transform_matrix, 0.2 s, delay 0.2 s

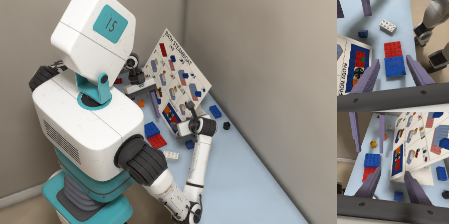R 440 -30 142, 27 67 -69, 93 -37 0, 60. L 399 109 91, -14 -54 -83, -97 26 0, 69. Base. Camera -416 -739 1433, 50 45 -74, 69 -72 2
right matrix: 0.259 0.928 0.270 0.440 0.637 -0.373 0.674 -0.030 0.726 -0.002 -0.688 0.142; gripper: 0.060
left matrix: -0.216 -0.966 -0.141 0.399 -0.801 0.258 -0.541 0.109 0.559 -0.003 -0.829 0.091; gripper: 0.069
base: 0.000 0.000 0.000

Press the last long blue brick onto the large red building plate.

right matrix: 0.313 0.847 0.429 0.540 0.500 -0.531 0.684 -0.079 0.807 0.001 -0.590 0.100
left matrix: -0.216 -0.965 -0.147 0.410 -0.799 0.261 -0.541 0.147 0.561 0.001 -0.828 0.152
